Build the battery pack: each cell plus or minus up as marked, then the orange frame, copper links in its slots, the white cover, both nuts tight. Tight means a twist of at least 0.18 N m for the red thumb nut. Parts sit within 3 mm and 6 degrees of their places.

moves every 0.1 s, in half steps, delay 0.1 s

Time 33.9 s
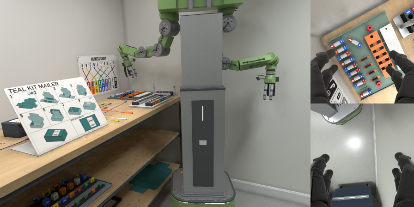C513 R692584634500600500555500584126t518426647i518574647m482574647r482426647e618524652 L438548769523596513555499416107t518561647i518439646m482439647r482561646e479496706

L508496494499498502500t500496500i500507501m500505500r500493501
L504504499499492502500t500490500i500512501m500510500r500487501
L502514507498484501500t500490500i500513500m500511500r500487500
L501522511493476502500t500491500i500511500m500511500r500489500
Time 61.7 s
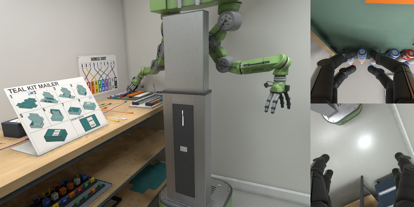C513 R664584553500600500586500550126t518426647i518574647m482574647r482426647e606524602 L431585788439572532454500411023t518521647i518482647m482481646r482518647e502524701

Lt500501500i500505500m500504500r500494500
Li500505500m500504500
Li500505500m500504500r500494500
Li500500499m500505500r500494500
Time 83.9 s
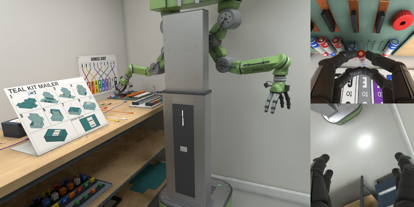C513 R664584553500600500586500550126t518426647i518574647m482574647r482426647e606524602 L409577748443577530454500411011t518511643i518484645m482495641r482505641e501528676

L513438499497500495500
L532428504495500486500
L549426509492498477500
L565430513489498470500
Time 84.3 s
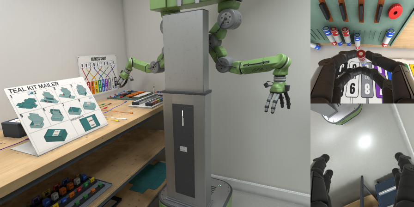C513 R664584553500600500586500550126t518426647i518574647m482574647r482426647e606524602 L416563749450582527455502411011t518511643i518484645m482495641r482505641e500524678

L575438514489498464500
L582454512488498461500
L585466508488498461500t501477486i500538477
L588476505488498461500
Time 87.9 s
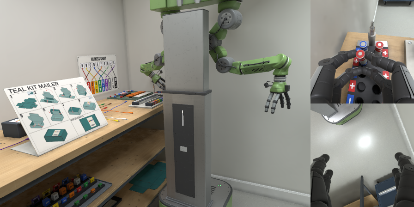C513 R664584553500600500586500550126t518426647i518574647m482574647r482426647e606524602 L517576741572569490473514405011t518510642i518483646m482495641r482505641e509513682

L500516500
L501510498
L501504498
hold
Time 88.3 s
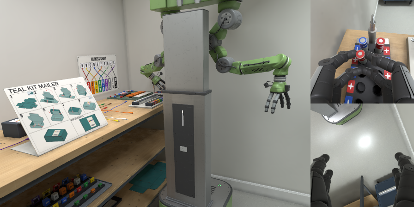C513 R664584553500600500586500550126t518426647i518574647m482574647r482426647e606524602 L517579741572569490473514405011t518510641i518483646m482495641r482505641e508514683

hold
Lt501483491i500531485m500521488r500479488
Lt500494497i500511496m500508496r500492496
L501496498t500501500i500500501m500499500r500501500
L501488498i500500499
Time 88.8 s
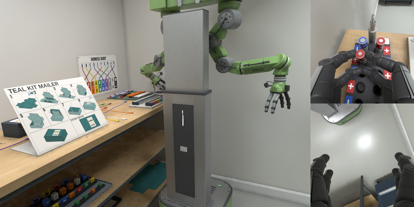C513 R664584553500600500586500550126t518426647i518574647m482574647r482426647e606524602 L517579741572569490473514405012t518511642i518482646m482494641r482505642e508514683

L499476498i500501500m500501500
L494454500501500502500i500501499m500501499
L484438504502500507500t500500499i500500499m500500499
L464432509506502516500i500501499r500499499
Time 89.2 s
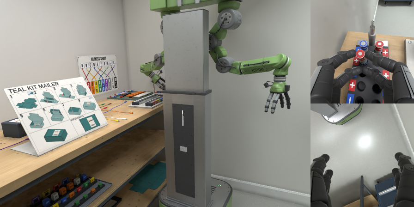C513 R664584553500600500586500550126t518426647i518574647m482574647r482426647e606524602 L516574741571570491473514405015t518512642i518481647m482493642r482507642e509512682

L446434516508502525500i500500499r500500499
L432442521510502532500
L425454523511502536500t500503502i500499500m500494502r500507502
L423470523511502536500t500505504m500491504r500510504
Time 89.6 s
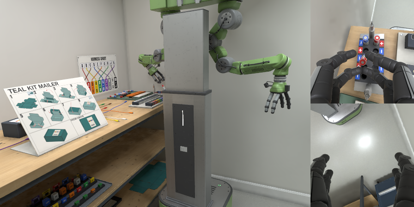C513 R664584553500600500586500550126t518426647i518574647m482574647r482426647e606524602 L503559745555583495469515406016t518512641i518481646m482492641r482507641e507504683

L423482523511502536500t500506504m500490504r500511504
L425490525510502538500t500505503i500499501m500492503r500508503
L425496523512502539500m500495502r500505502
L425500523512502539500t501502501
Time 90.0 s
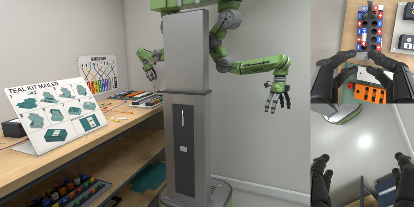C513 R664584553500600500586500550126t518426647i518574647m482574647r482426647e606524602 L487556750534594501465513407022t518518645i518480646m482483645r482518645e506505685

L425502523512502539500t501502501m500498501r500502501
L425502523512502539500
L425504523512502539500t500501500
L425506523512500539500
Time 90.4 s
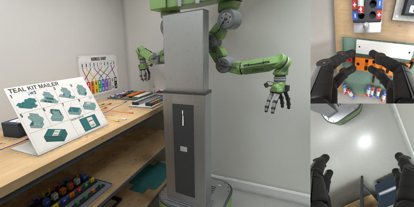C513 R664584553500600500586500550126t518426647i518574647m482574647r482426647e606524602 L468557757503599510459510409026t519521647i518479647m482480646r482521647e505512687

L425510523514500539500
L425514523514502539500
L426520521512502539500
L423528523512502539500
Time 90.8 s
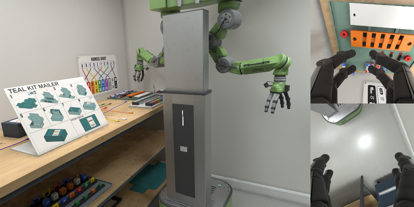C513 R664584553500600500586500550126t518426647i518574647m482574647r482426647e606524602 L453559762480596518457507410026t519521646i518479647m482480646r482521647e504517687

L425538523512502539500
L428550522512502539500
L435558520513502537500
L451550514511502528500
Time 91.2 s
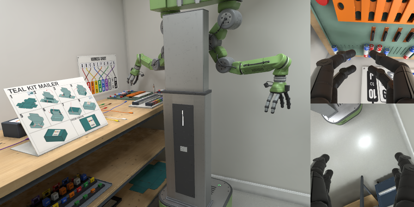C513 R664584553500600500586500550126t518426647i518574647m482574647r482426647e606524602 L435566767455586525454502411026t519521646i518479647m482480646r482521647e504522687

L469536508507502519500
L487518503
hold
hold
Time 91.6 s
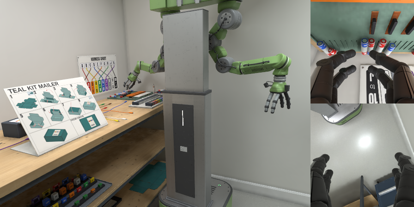C513 R664584553500600500586500550126t518426647i518574647m482574647r482426647e606524602 L427574770444577530453500412026t519521646i518479647m482480646r482521647e504525686

hold
L501508496
L499518496500498500500
L500528494499496502500
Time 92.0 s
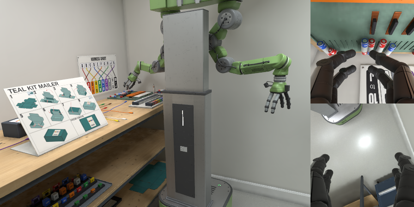C513 R664584553500600500586500550126t518426647i518574647m482574647r482426647e606524602 L427575770444577530453500412026t519521646i518479647m482480646r482521647e504526686

L500534494
L500534494
L497528495
L494516500
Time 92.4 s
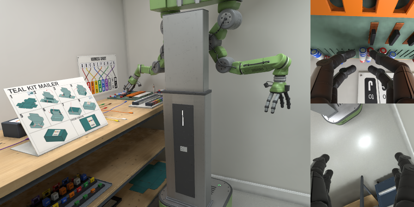C513 R664584553500600500586500550126t518426647i518574647m482574647r482426647e606524602 L427583769443577529455499411026t519521646i518479647m482480646r482521647e504527686

L488508505
L483502508
L483500508
L486498505
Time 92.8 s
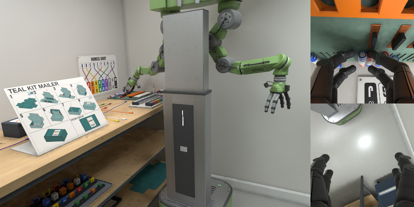C513 R664584553500600500586500550126t518426647i518574647m482574647r482426647e606524602 L424585770443577529455500411026t519521646i518479647m482480646r482521647e502526688

L491498502
hold
L503496497502498501500
Lt500498500i500503500m500502500r500497500
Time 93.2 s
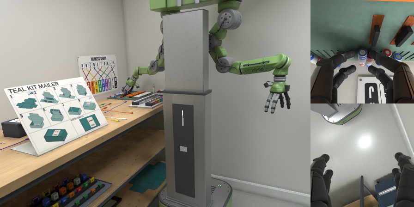C513 R664584553500600500586500550126t518426647i518574647m482574647r482426647e606524602 L422585771443577529455499411026t519521646i518479647m482480646r482521647e500524690

L502498499500500500500t500496500i500505500m500505500r500495500
Lt500496500i500505500r500495500
Lt500496500i500505500m500505500r500495500
Lt500496500i500505500m500505500r500495500
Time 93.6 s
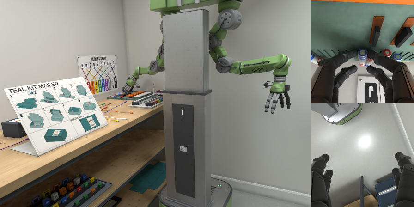C513 R664584553500600500586500550126t518426647i518574647m482574647r482426647e606524602 L422585771442577529455500411018t519517646i518483647m482484646r482516647e501525689

Lt500498500i500506500m500505500r500495500
Lt500501500i500501499m500505500r500495500
Li500500499m500505500r500495500
Lm500505500r500495500
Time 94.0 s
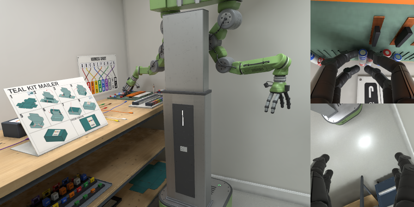C513 R664584553500600500586500550126t518426647i518574647m482574647r482426647e606524602 L422585771442577529455500411016t519517647i518485647m482489647r482511647e501525689

Lm500505500r500495500
Lt500499500i500501500m500503500r500497500
Lt500488496i500518493m500516492r500484492
Lt500476488i500533481m500530479r500469479
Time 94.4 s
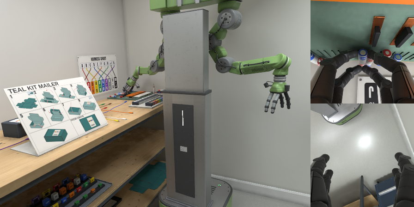C513 R664584553500600500586500550126t518426647i518574647m482574647r482426647e606524602 L422585771442577529455500411017t519517647i518484647m482493647r482507647e501525689

Lt500469482i500542471m500539469r500460468
L501496498r500462469
L501492498i500541472r500461470
L501488498
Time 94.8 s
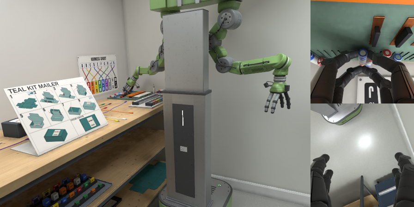C513 R664584553500600500586500550126t518426647i518574647m482574647r482426647e606524602 L422585771442577529455500411011t519514645i518487646m482495645r482505645e501525689

L501480498i500542472
L501474498
L501476498
L501482496
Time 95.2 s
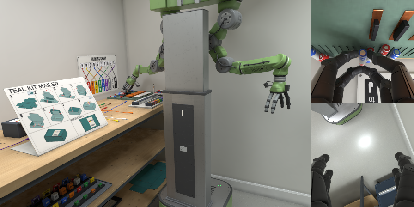C513 R664584553500600500586500550126t518426647i518574647m482574647r482426647e606524602 L422581771442577529455500411011t519514645i518487646m482495645r482505645e501524689

hold
hold
hold
hold
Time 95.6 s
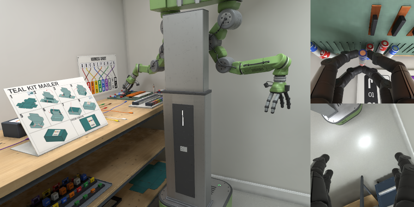C513 R664584553500600500586500550126t518426647i518574647m482574647r482426647e606524602 L422579771442577529455500411011t519514645i518487646m482495645r482505645e501524689

L502486499
L502472499
L505456497501500498500
L507442496499498496500
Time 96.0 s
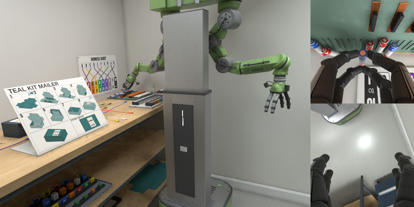C513 R664584553500600500586500550126t518426647i518574647m482574647r482426647e606524602 L423576771443577529455500411011t519514645i518487646m482495645r482505645e501524689

L519440493499496489500e499492502
L530444489500494484500e502492499
L537448485499492481500e501490502
L543448485498490477500
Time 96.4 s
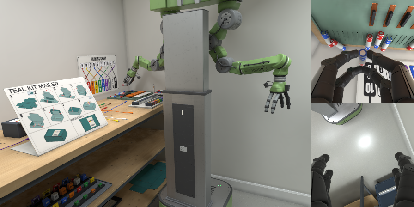C513 R664584553500600500586500550126t518426647i518574647m482574647r482426647e606524602 L428562769450582526459504409011t519514645i518487646m482495645r482505645e502522688

L553456481497488472500
L562458479499486466500
L575460475499482458500
L589466468497480449500
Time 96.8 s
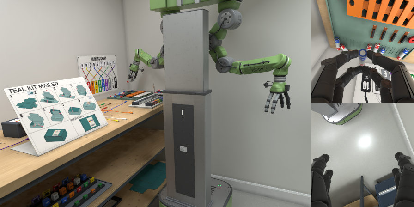C513 R664584553500600500586500550126t518426647i518574647m482574647r482426647e606524602 L442554764469593521471512405011t519514645i518487646m482495645r482505645e502517689

L599474465496478445500
L603480464495478443500
L606486462495478441500
L604490462495478441500
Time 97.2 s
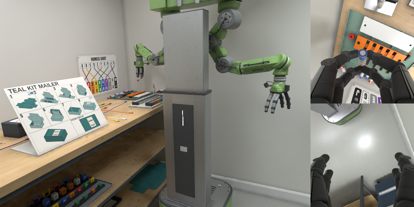C513 R664584553500600500586500550126t518426647i518574647m482574647r482426647e606524602 L462550758500598518490517402011t519514645i518487646m482495645r482505645e503512687

L599496463495478443500
L597500464496478445500
L599508465497478443500
L601520465497478443500
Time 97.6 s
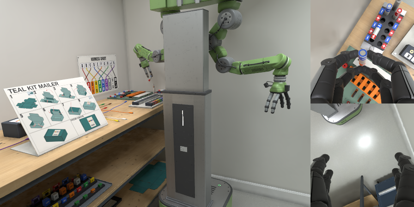C513 R664584553500600500586500550126t518426647i518574647m482574647r482426647e606524602 L487549749540590519516514402011t519514645i518487646m482495645r482505645e507506677

L596536466496480447500
L586548467497482451500
Re500498500 L567556475498484460500e522536466
L548558482499488473500
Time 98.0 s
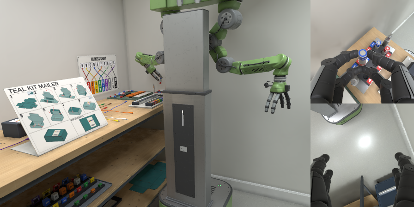C513 R664584552500600500586500550126t518426647i518574647m482574647r482426647e606524602 L506558743565572525532504405011t519514645i518487646m482495645r482505645e513511668

L528558489498494483500
L512552495
L502540499
L501526498
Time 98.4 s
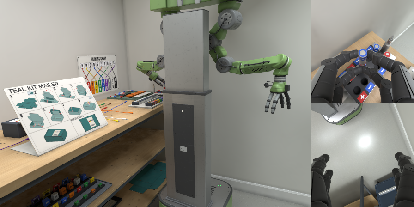C513 R664584553500600500586500550126t518426647i518574647m482574647r482426647e606524602 L510569742570567526535501406011t519514645i518487646m482495645r482505645e514515666

L501512498
L501506498500498500500
hold
hold
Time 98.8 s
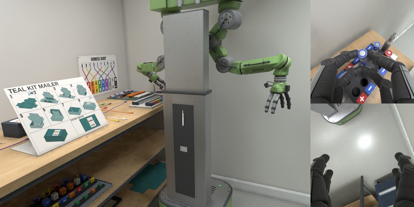C513 R664584552500600500586500550126t518426647i518574647m482574647r482426647e606524602 L510571742570566527535501406011t519514645i518487646m482495645r482505645e514517666

L498496499
L498490499
L498484499t499472484i501542471
L498480499
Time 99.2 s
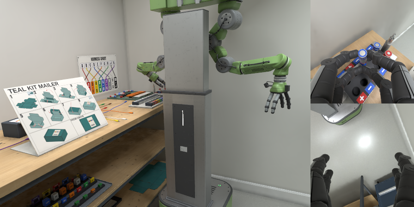C513 R664584553500600500586500550126t518426647i518574647m482574647r482426647e606524602 L510569742570566527535501406011t519514645i518487646m482495645r482505645e514516666

L500478500
L501478496
L503482488501502504500
L508490477502504509500
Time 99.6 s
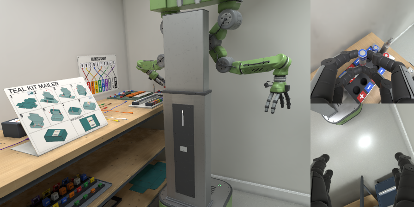C513 R664584553500600500586500550126t518426647i518574647m482574647r482426647e606524602 L510565741569567527535501406011t519514645i518487646m482495645r482505645e515515666

L514510462501506513500
L515526452502506515500
L513528458503506513500
L509520473502504509500
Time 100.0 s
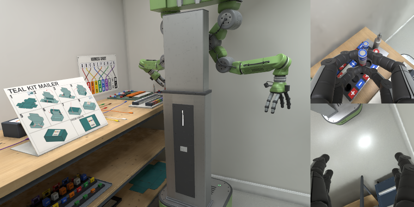C513 R664584553500600500586500550126t518426647i518574647m482574647r482426647e606524602 L513568733563573525531506405011t519514645i518487646m482495645r482505645e520515659

L504512486
L501504496499502502500
hold
L500500500500500500500
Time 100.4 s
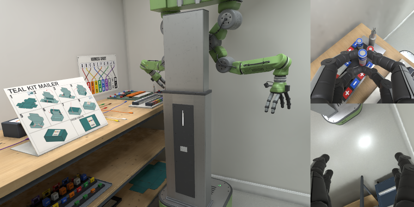C513 R664584553500600500586500550126t518426647i518574647m482574647r482426647e606524602 L513570731561575524529507405011t519514645i518487646m482495645r482505645e523516656

L500500500
L500502500500500494500
L500504500500500485500
L498508499501500482500
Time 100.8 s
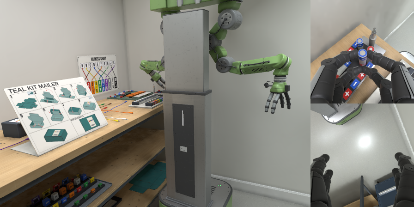C513 R664584552500600500586500550126t518426647i518574647m482574647r482426647e606524602 L514571731564573524530506405011t519514645i518487646m482495645r482505645e522516656

L498514501501500482500
L499518502499500487500i501543470
L500518500
L501522498
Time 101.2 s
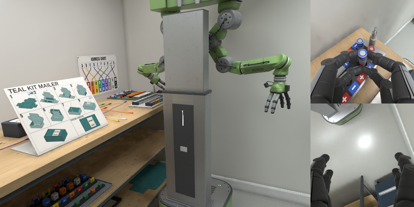C513 R664584553500600500586500550126t518426647i518574647m482574647r482426647e606524602 L514575731572566524530502405011t519514645i518487646m482495645r482505645e519517660

L501522498
L501518498
L500512500
hold
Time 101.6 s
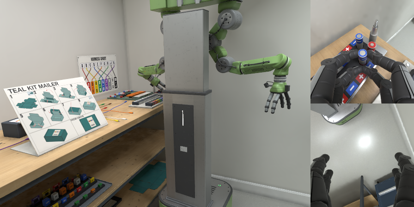C513 R664584552500600500586500550126t518426647i518574647m482574647r482426647e606524602 L514578731571566524530503405011t519514645i518487646m482495645r482505645e518519660

hold
hold
L501500498t500478490i501534480m500530480r500469480
Lt500492497i500513495m500511495r500488495
Lt500501500i500500501m500499500r500501500
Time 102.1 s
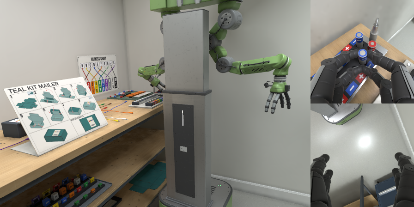C513 R664584552500600500586500550126t518426647i518574647m482574647r482426647e606524602 L514579731571566524530503405011t519514645i518487646m482495645r482505645e518519660

Lt500501500i500499500
Lt500501499i500498499m500499499r500501499
Lt500501499i500498499m500499499r500502499
Lt500503500i500497500m500497500r500503500
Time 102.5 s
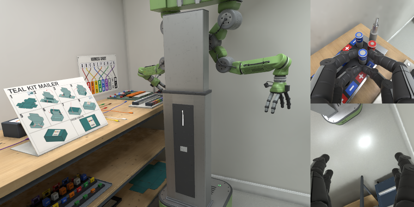C513 R664584553500600500586500550126t518426647i518574647m482574647r482426647e606524602 L514579731571566524530503405017t519517646i518484646m482493645r482507646e518519660

Lt500503500i500497500
Li500499500m500495501r500505501
Lt500501501i500499500m500491501r500509501
L500496500t500499501
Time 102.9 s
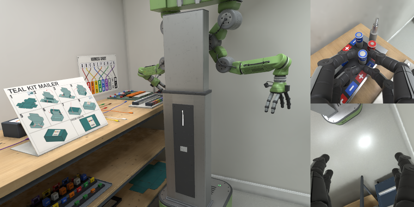C513 R664584552500600500586500550126t518426647i518574647m482574647r482426647e606524602 L514579731571566524530503405022t519520645i518482646m482489646r482511646e519519660

L500480500r500508501
L500462500r500504500
L500458500502504501500m500498500
L498462501505508503500
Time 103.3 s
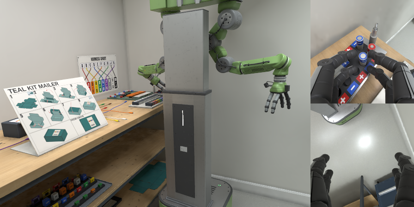C513 R664584553500600500586500550126t518426647i518574647m482574647r482426647e606524602 L513575731571566525530503405021t519519646i518481646m482482646r482519647e519517660

L495470505512518509500
L493474511521528516500t500501500i500499500
L491478516526536519500
L491482516528542520500
